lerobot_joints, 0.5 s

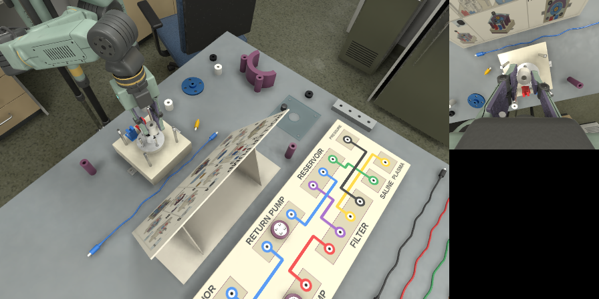R joints 71 108 -66 90 -76 106 -142, 710 -202 177, 16 -4 -99, -24 -97 0, 26. Torso joints 602. Base. Camera 1099 -389 783, -29 37 -88, 75 66 3
{"j1.pos": 71.4, "j2.pos": 108.5, "j3.pos": -65.9, "j4.pos": 89.9, "j5.pos": -76.2, "j6.pos": 105.7, "j7.pos": -141.6, "grip.pos": 21, "t1.pos": 602.1, "forward.pos": 0.0, "left.pos": 0.0, "turn_left.pos": 0.0}

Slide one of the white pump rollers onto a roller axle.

{"j1.pos": 72.0, "j2.pos": 107.5, "j3.pos": -66.5, "j4.pos": 91.1, "j5.pos": -77.0, "j6.pos": 105.0, "j7.pos": -141.8, "grip.pos": 0, "t1.pos": 602.0, "forward.pos": 0.2, "left.pos": 0.0, "turn_left.pos": 0.0}
